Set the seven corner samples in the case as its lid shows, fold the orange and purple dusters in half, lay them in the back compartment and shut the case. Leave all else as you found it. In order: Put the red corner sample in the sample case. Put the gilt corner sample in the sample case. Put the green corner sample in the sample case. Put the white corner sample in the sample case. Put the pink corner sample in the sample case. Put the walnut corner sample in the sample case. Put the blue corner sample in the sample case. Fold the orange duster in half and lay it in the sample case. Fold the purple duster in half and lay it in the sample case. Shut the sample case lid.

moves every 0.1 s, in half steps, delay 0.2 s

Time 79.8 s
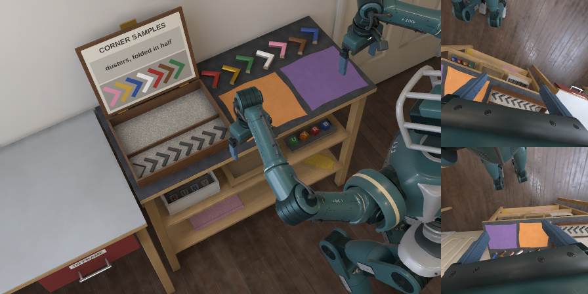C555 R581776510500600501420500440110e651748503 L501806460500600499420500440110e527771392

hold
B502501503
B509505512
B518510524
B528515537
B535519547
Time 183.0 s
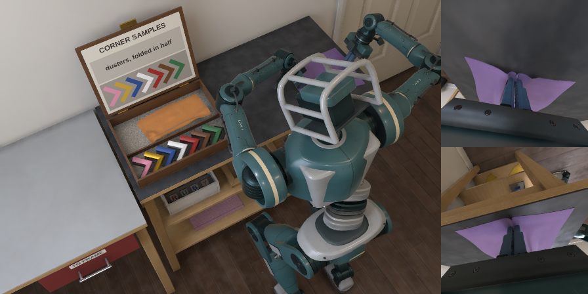C555 R598878600461590482543501410002e659828547 L553878579539590518457500590004e484814513

hold
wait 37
R500482500 L498484500
R500452500 L498454500
R500420500500500500500 L500422500
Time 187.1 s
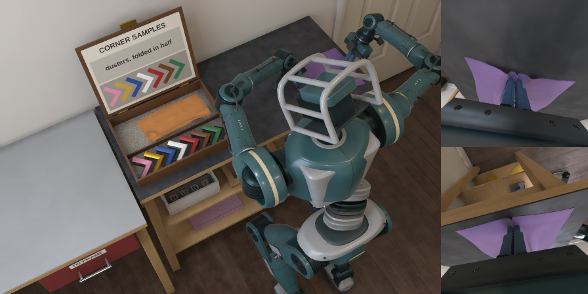C555 R598878600462591482543500410002e659828547 L553878579539590519457500590004e484814513

R498406498 L500408500e504450494
R498404498e491478509 L502406500e507448492
R496408500 L502408500e509452493
R496406498 L500406500e511456493
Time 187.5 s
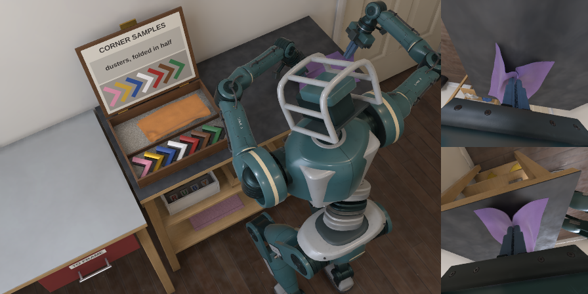C555 R598861600462591482543500410002e659826548 L553862579538591519457500590002e484807512

R492408497500500502500 L496408500e509458491
R476412494 L480412495502500502500e495458486
R455422491502498502500 L459422491e475464480
R427442485506498502500 L427444485506500502500e444470472
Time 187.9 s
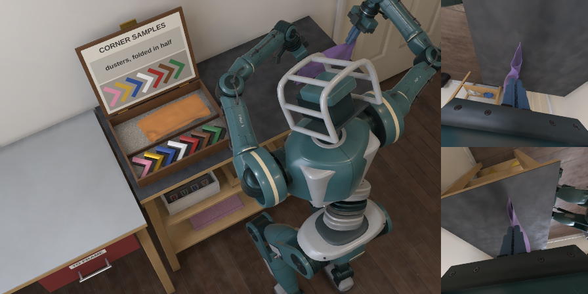C555 R597844600462591482543501410002e656821551 L553844579538591519457500590002e485797511

R405466481508498505500 L405466481508500503500e420478462
R393486478508500505500 L393486478510498505500e413488458
R389496478510500505500 L391496478508498505500e415496452
R389500478510500507500 L391500478508500505500e419500448
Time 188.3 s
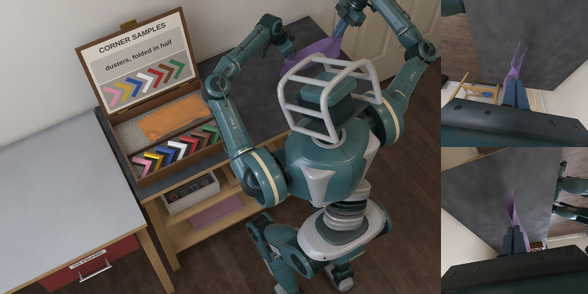C555 R584832597460591485544505410002e649819556 L540832576536590522457495590002e475791505

R389498478510498507500 L391498478510500505500
R391498478510498505500 L391498478510500507500
R389500476510500505500 L391500476508500507500
R391500478510500507500 L391500476508498505500e440510440
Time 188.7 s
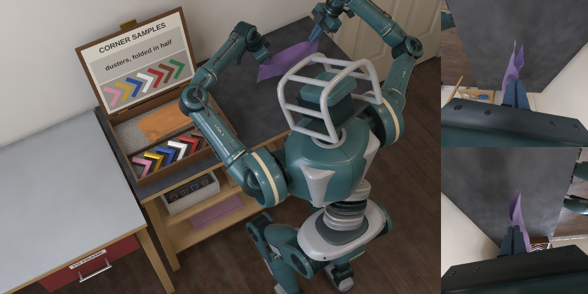C555 R561831593457590491544512411002e639819562 L517831571533590529456488589002e458790494

R391500478510498507500 L389500476510498505500e444510438
R391498478510500505500 L391500478510500505500e450512438
R391500478510500505500 L391500478508500505500e456516441
R391500478510500505500 L393500478508498505500e462518445
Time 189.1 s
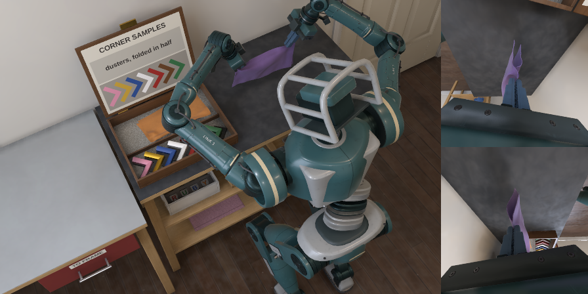C555 R538831588454589497544520412002e625819568 L494831566530589535456480587002e445793481

R391500478510498505500 L391500476510498507500e464520441
R391498478510498505500 L391500476510500507500e468520442
R391500478510500507500 L389500476510500505500e474516448
R391498478510500507500 L391498478508498505500
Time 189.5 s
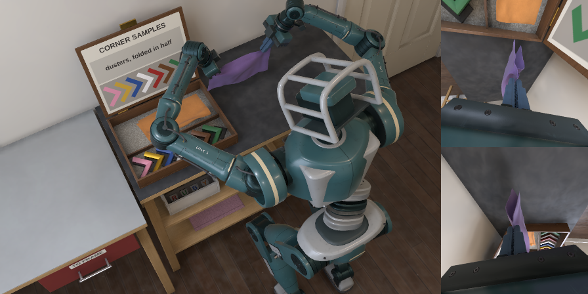C555 R512831583451587503544528415002e608817570 L469831561526587542457471585002e436797469

R391500478510500505500 L391498478508498505500
R393500478512500505500e413484480 L393498478510500505500
R391500478512500507500e416482474 L391502476510500505500
R391504480512500507500e416488468 L391506476512498507500
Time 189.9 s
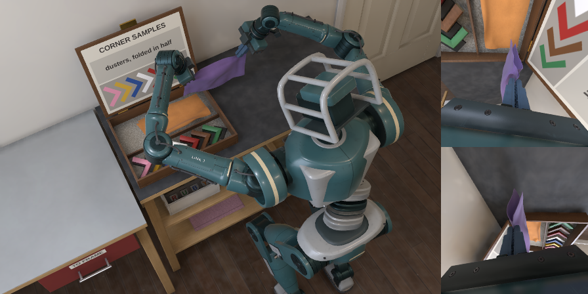C555 R489831578448585508543534417002e589814568 L446830556523585548457465583002e431801458

R393512480514500507500e414494464 L393512478514498507500
R397524481515500509500e424504463 L397524481516500507500
R401536481519500509500e433508461 L401536481517500509500
R407544485521500512500 L405544481517498511500
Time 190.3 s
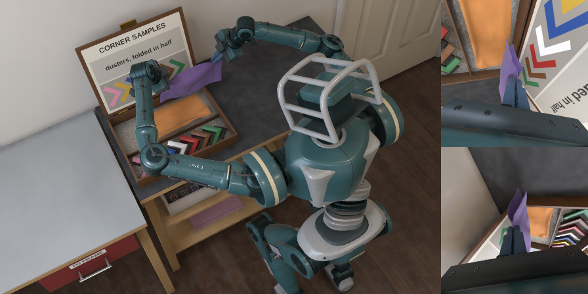C555 R470832574445582514542542420002e570811562 L426832552519582554458457580002e428805451

R411546484521500512500 L409546481519498511500
R429554481515500509500 L427552481516500507500
R449556478 L448556476510500505500
R482558473498502500500 L482554471500500500500
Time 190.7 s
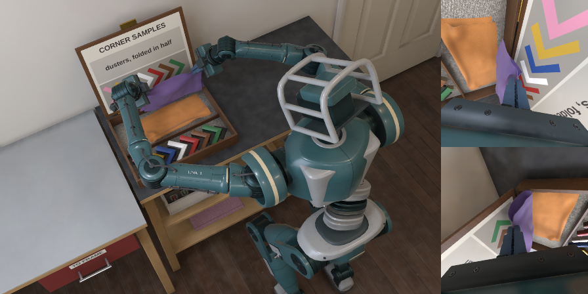C555 R449840570439575525539556427002e556814553 L406840547514575564462444574002e427812444

R508556467490502495500 L509554465490500495500
R523554460486500493500 L521552459484500493500
R525552458483498491500 L523552456483500491500e502500474
R523550454483500491500 L523550454481500491500
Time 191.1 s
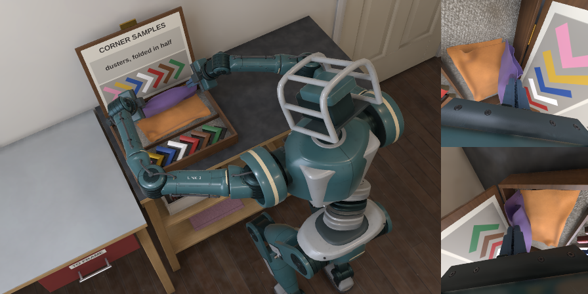C555 R444853563439575525538555426002e552820549 L401853540514575564461445574002e426817439

R523550456483500491500 L523548456483500491500
R523550456483500491500e508522505 L523550456483500491500
R523550456481500489500e508520503 L523550456483500491500
R523546460483500491500e506522502 L521546457483500491500
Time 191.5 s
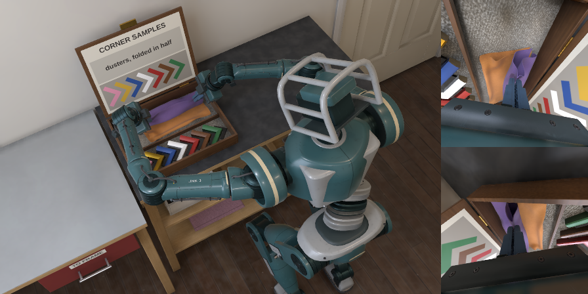C555 R449864554444582515542543420002e554826551 L406863531519582554458457580002e426817434

R519538465486500493516e508518503 L519538465486500493515
R512520477492500495500e504512500 L514520477490500495500
R505504486e500502500 L507504488
hold
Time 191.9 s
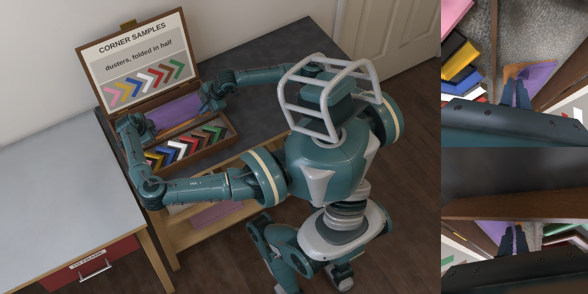C555 R454872546449586506544532416012e556830552 L411872523524586545456468584012e427819430

hold
hold
R505478492 L505476492
R509454483 L507450482
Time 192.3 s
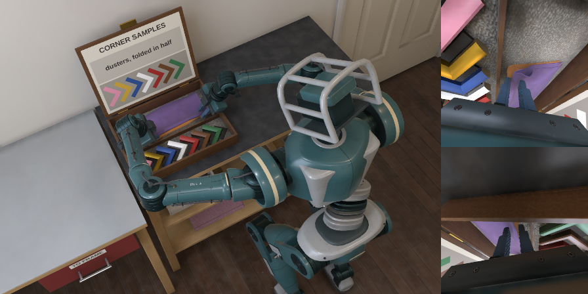C555 R454872545450586506544531416018e556831552 L411872522524586544456470584017e427819429

R509428481 L509422481
R511416485500500500522 L509410485500500502540
R527410494 L506396498504498504540
R548416505498498500500 L505390512505496508540
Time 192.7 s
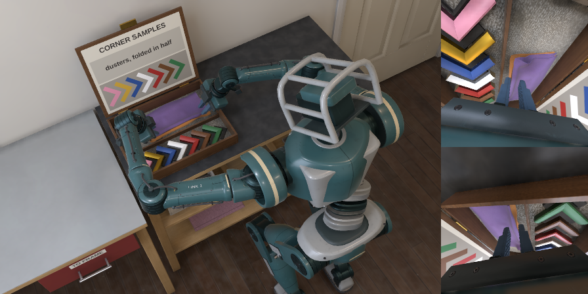C555 R456864542449586506544531416018e556827553 L412863519524586544456469584017e427817426

R573438521 L504388532507494515540e501468520
R592464531e581488548 L503392546511492519538e500460530
R604480535 L500394554512490523500e499464542
R604486537 L500396558512490523500e501464548
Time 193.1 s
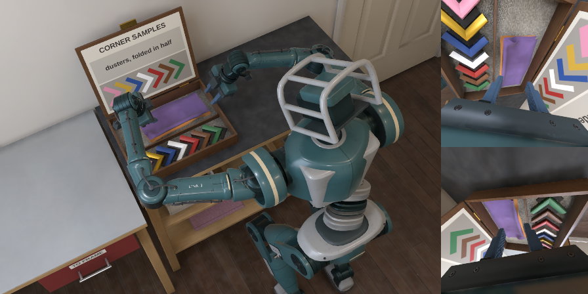C555 R467846544449586505544531416040e563820558 L414838523516586549456462581052e427812427

R603490539 L500398558512490523500e504460550
R602492537 L500394560514490523500e508456551
R584492530 L500394558514490525500e512454553
R563496523 L498394560514490525500e518448553
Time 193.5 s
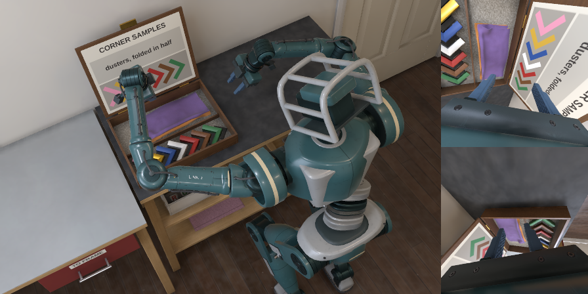C555 R486843551449586505544531416040e583820567 L413819534500583556457450575077e428804437

R533498512 L493400564514488525500e524446558
R512500505 L489404571514488525500
L478420581514490523500
L466440588513492521500
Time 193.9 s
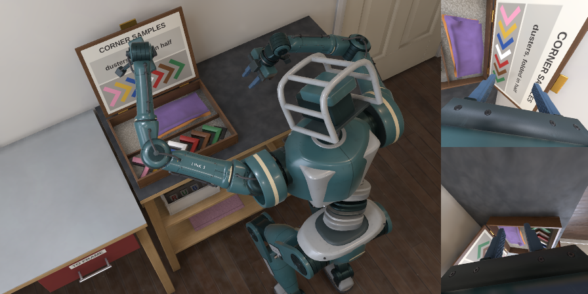C555 R500842556449586505544531416040e596821570 L412794548479574564463434565077e431794448

L464462582509494517500
L469480564507494513500
L480492533
L491500511
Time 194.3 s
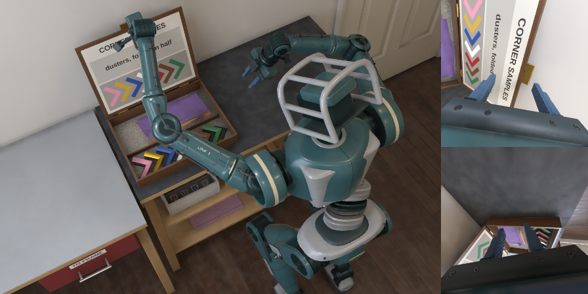C555 R500842556450586505544531416040e596821570 L406783565467566567469425559077e439786465

hold
hold
hold
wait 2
L498502500
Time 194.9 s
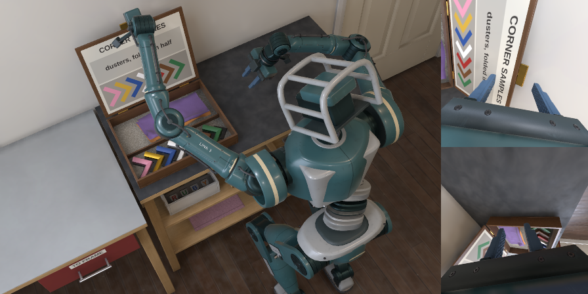C555 R500842556450586505544531416040e596821570 L404782568464564568470424557077e441786469

hold
hold
hold
L493512512
L488524523
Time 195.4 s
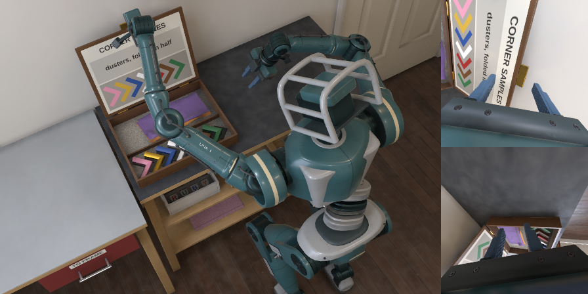C555 R500842556450586505544531416040e596821570 L404782568464564568470424557077e441786469

L484532533
L484530533
L486530529
L488528527
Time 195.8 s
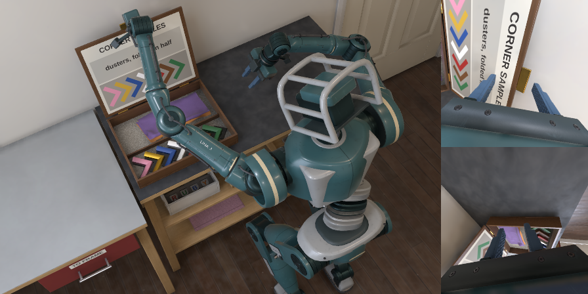C555 R500842556450586505544531416040e596821570 L401787573465565568470424557077e442788472

L489526519
L493520512502500502500e496504500
L505508488506500504500
L517496463512500507500
